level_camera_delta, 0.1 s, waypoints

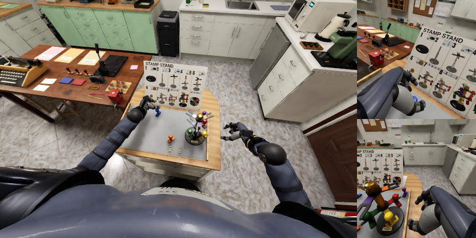R 228 531 263, -54 80 26, 42 -1 91, 26, tips 15 19 124, 15 76 126, 6 44 74, -10 40 66, -21 40 59. L -144 590 491, 60 67 44, 59 0 -81, 26, tips 15 -18 125, 15 -75 125, 6 -44 74, -10 -40 66, -22 -39 59. Base. Head 8 57. Camera 716, 0 84 54, 100 0 0

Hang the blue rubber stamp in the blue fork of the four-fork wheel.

R500500500499500499500t500499500m500500500l499500499 L494520500500496500501t500500500i500500500m500500500r500501500l500500500 B500500500 E499498
